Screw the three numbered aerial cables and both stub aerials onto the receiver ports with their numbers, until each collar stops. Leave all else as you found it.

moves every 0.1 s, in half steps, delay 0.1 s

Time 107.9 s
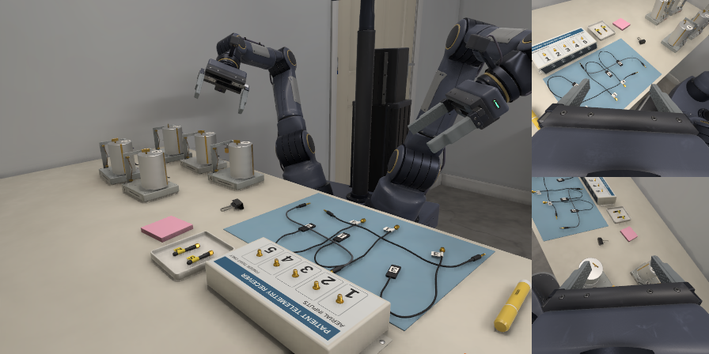C518 R468535504489559420410460483110e514515616 L567544420420559509508496600110e622503492

hold
R500496500 L500496500
R500490500e500490500 L500490500e500490500
R501480503e500480500 L501480503e500480500
R501472503e501470503 L501470503e500470500
R501462503e500462500 L502462501e500462500
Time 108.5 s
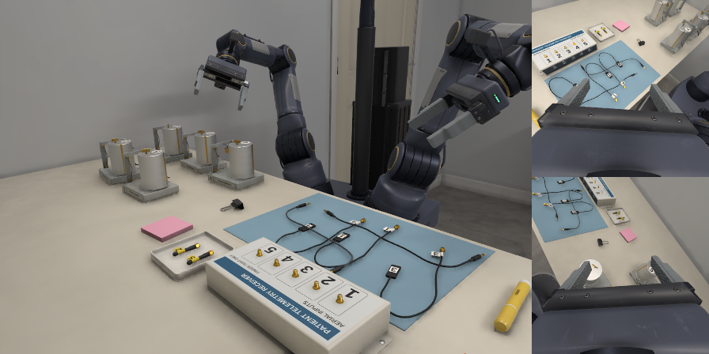C518 R468532504489559420410460483110e514513616 L567540420420559509508495600110e622501492

R500454500e500458500 L500454500e500458500
R500446500e499456497 L500446500e500458500
R500450500e501458498 L500450500e500460500
R499454502e500460500 L501456503e500460500
R502458501e500460500 L501458503e500458500
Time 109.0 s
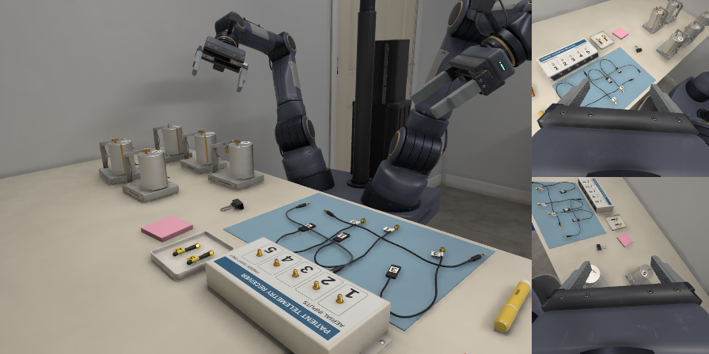C518 R468519504489559420410460483110e514502616 L567528419420560509508495600110e622490492

R502462501e499460502 L499460502e500458500
R500460500e500458500 L500458500e500458500
R499456502e500458500 L500458500e500458500
R501458503e502458501 L502458501e500458500
R501456503e500458500 L502456501e500458500
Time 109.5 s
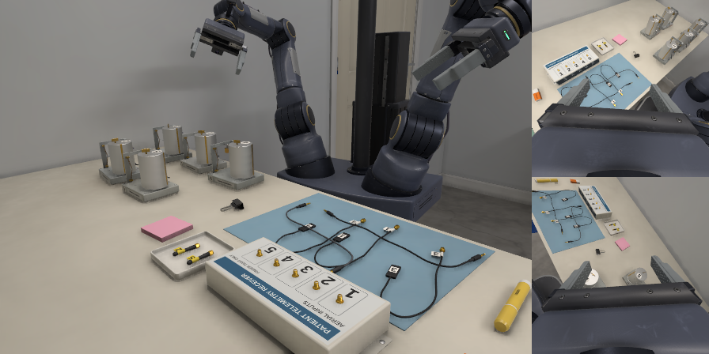C518 R468507504489559420410460483110e514488616 L567516419420559509508495600110e622477492

R500458500e500458500 L499458502e500458500
R500456500e500458500 L499458502e500458500
R500460500e500458500 L500460500e500458500
R502458501e500458500 L502458501e500458500
R502456501e500458500 L502456501e500458500
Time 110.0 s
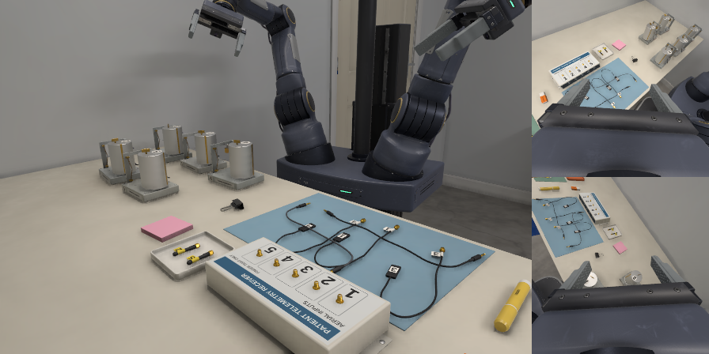C518 R468497504489559420410460483110e514479616 L567506419420559509508495600110e622468492

R501456503e500458500 L501454503e500458500
R499458502e500458500 L499458502e500458500
R499460502e500458500 L499460502e500458500
R500460500e500458500 L500460500e500458500
R502458501e500458500 L502456501e500458500
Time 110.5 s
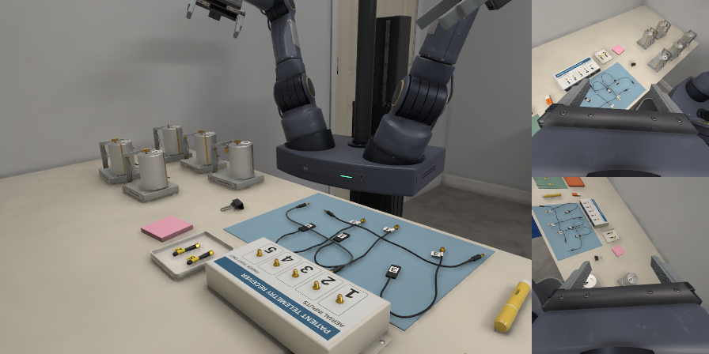C518 R468485504489559420410460483110e514466616 L567493420420559509508495600110e622454492

R502456501e500458500 L502456501e500458500
R501456503e500458500 L502458501e500458500
R499462502e500458500 L500462500e500458500
R499468502e501458503 L499468502e500458500
R500478500e501470503 L499478502e500468500
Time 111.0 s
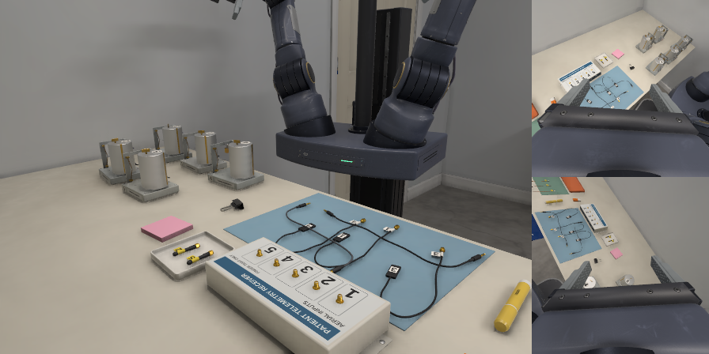C518 R468475504489559420410460483110e514457616 L567484419420559509508496600110e622445492

R502488501e499486502 L502488501e500484500
hold
hold
L499498502498502499460
L496502503495508496460
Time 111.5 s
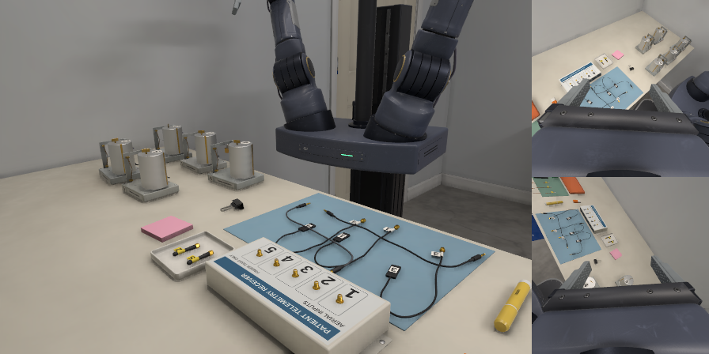C518 R468473504489559420410460483110e514453617 L567482419420560509508496600110e622441492

L496508505489516490460
L490516506482528482500
L487526509477538475500
L483536512475548470500
L483542512475552470460
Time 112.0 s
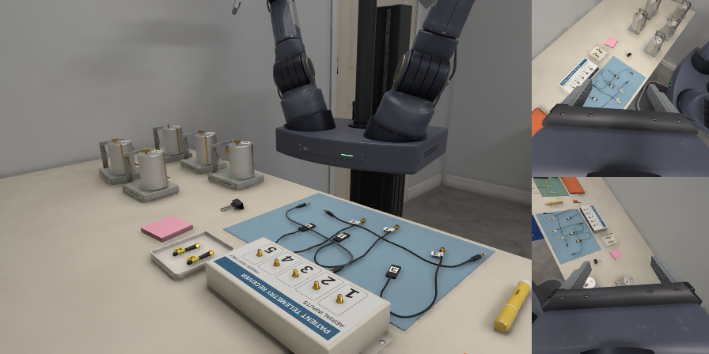C518 R468473504489559420410460483110e514453617 L565487421434573517533507594094e622442488

L483548512478556472460
L483558512480560472460
L483564512486562475460
L483568512491562478470
L481572511497562479500
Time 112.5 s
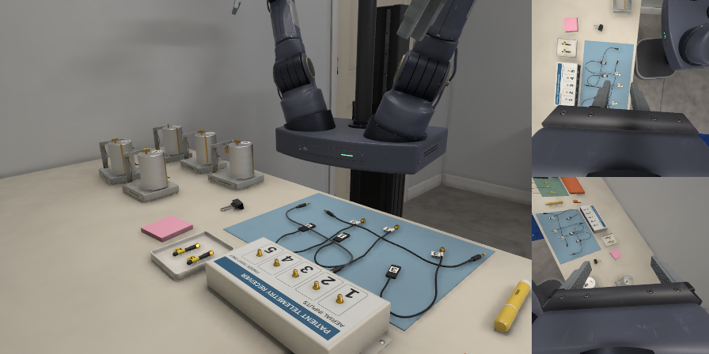C518 R468473504489559420410460483110e514453617 L560502424468590530579508561028e617444476

L483578512502564479500
L483584512505566480500
L483586512509564482500
L483590512514562485500
L483594512520562486500
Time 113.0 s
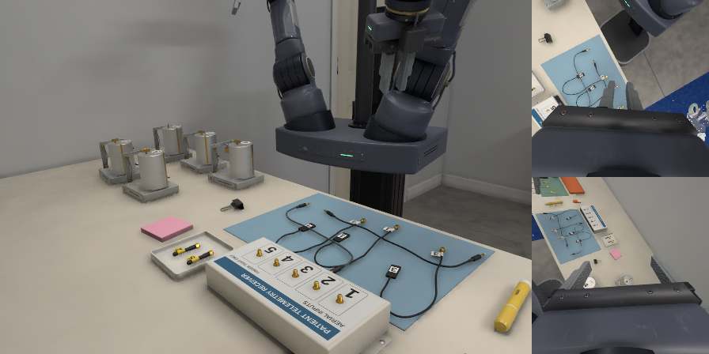C518 R468473504489559420410460483110e514453617 L555524427506590542599490506020e605450458

L483598512526562488500
L483598512529558490500e430574425
L485602513532556489500e426588428
L486606511536554491500
L486604511538548492500
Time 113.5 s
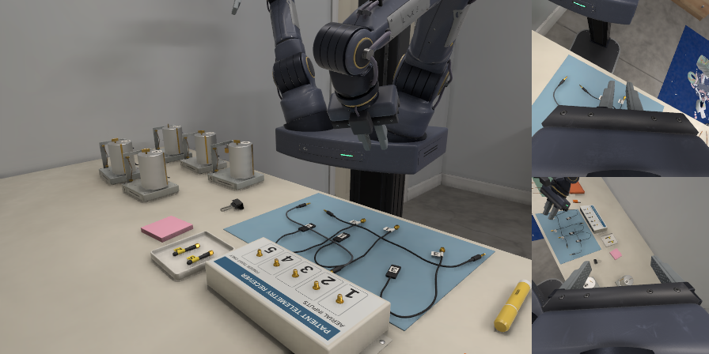C518 R468473504489559420410460483110e514453617 L551551429542575551586486450020e586468438

L486602511538542492500
L489590508529532494500
L495580506521522497500
L498564504509512500500
L501552503
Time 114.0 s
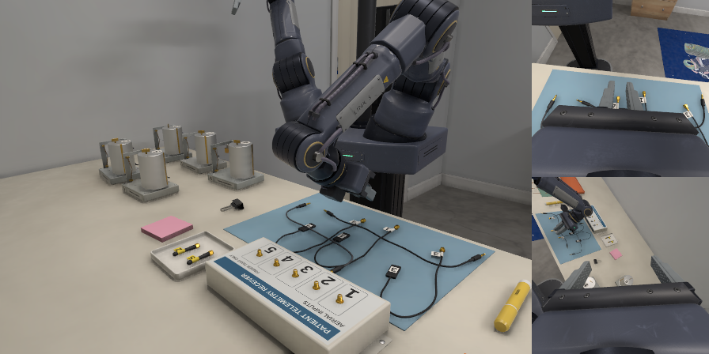C518 R468473504489559420410460483110e514453617 L547576431562557554566500424020e568494429

L502536501
L502522501
L500510500500500500500
hold
hold
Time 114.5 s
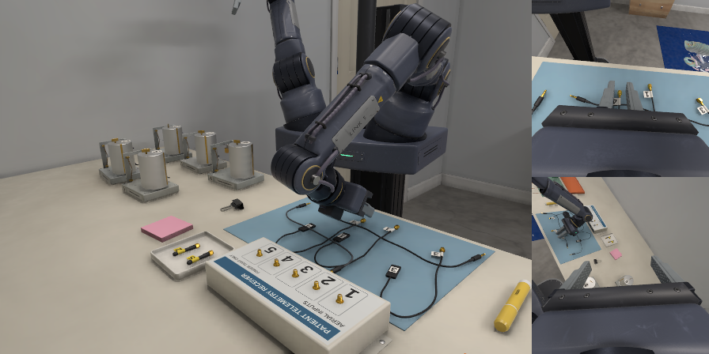C518 R468473504489559420410460483110e514453617 L547583431562557553565500424020e565501428

hold
hold
hold
L504498502
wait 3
L502504501514500512500
L500510500526498524500
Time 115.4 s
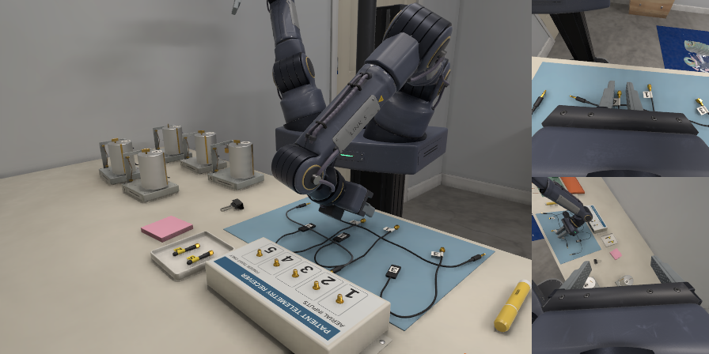C518 R468473504489559420410460483110e514453617 L548583431562557553565500424020e566500428

L501512498525498521500
L502512501515500514500
L501510503507500508500
L501508503503500504488
L502504501500500500500
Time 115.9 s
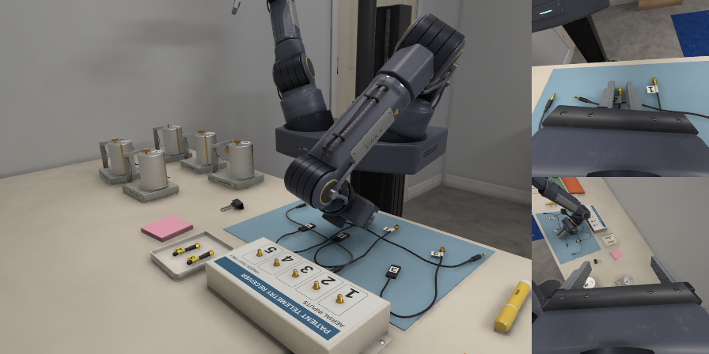C518 R468473504489559420410460483110e514453617 L547586431554556563564523426020e570505425

hold
hold
hold
L501502503494500495500
L501504503487500489500e492500503
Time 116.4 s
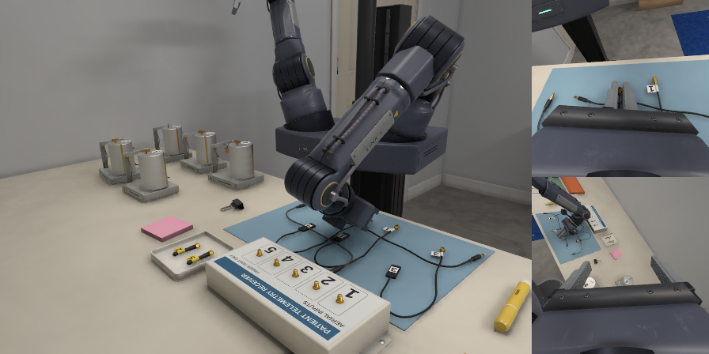C518 R468473504489559420410460483110e514453617 L548587431554556563564523426008e570506425

L502504501478500482500
L502506501473500478500
L502504501481500484500
L502502501492500494505
hold
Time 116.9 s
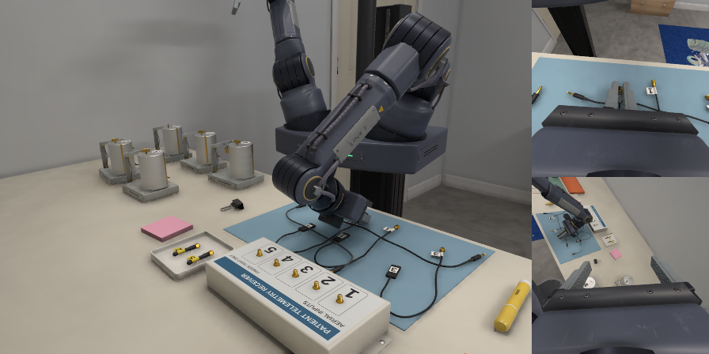C518 R468473504489559420410460483110e514453617 L547587431562557554565500424008e565504427

hold
hold
hold
hold
hold
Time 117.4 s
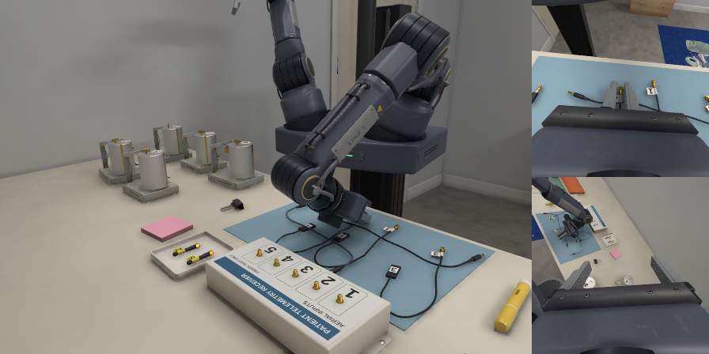C518 R468473504489559420410460483110e514453617 L547587431562557554565500424012e565504427

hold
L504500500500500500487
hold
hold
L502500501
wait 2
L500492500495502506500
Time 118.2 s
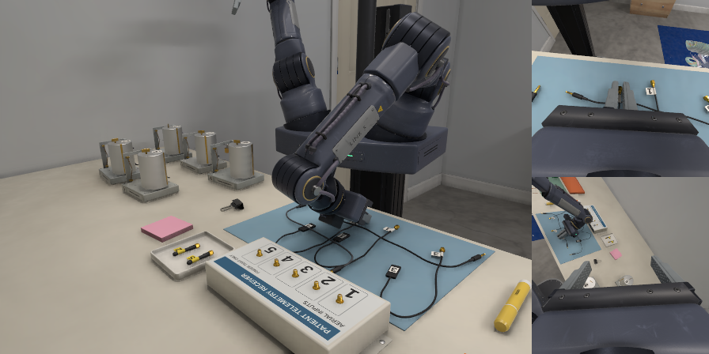C518 R468473504489559420410460483110e514453617 L547587431562557554565500424007e565504427

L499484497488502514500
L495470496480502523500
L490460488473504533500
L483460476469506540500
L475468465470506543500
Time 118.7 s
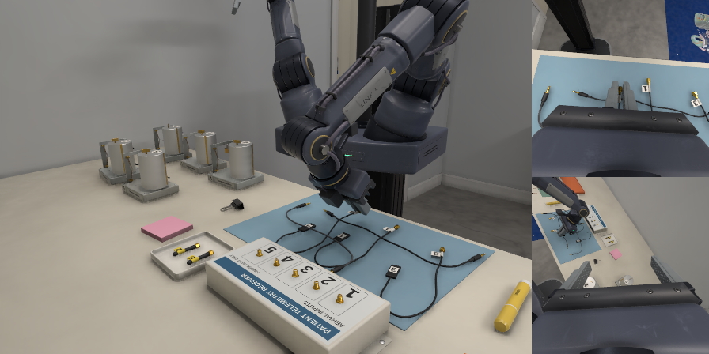C518 R468473504489559420410460483110e514453617 L546581429550577541563500422008e572490429

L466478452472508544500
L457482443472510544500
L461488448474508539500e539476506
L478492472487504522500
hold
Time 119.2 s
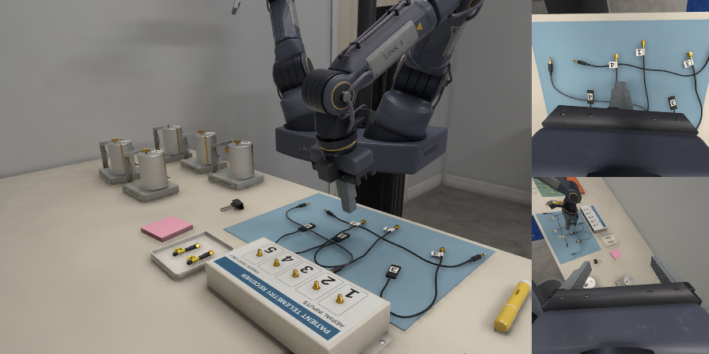C518 R468473504489559420410460483110e514453617 L536576416519597517557503418000e584476433

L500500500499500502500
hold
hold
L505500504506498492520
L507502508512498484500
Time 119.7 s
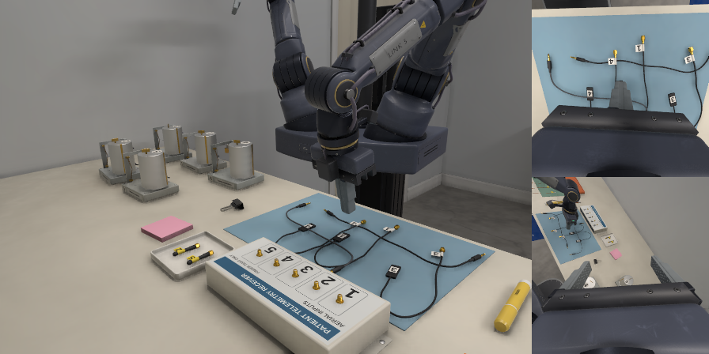C518 R468473504489559420410460483110e514453617 L536576416518597517556504418000e586476432

L511506514521496470500
L517510520527494458500
L519512525535492448500
L519510525536492449500
L523512527534492454500
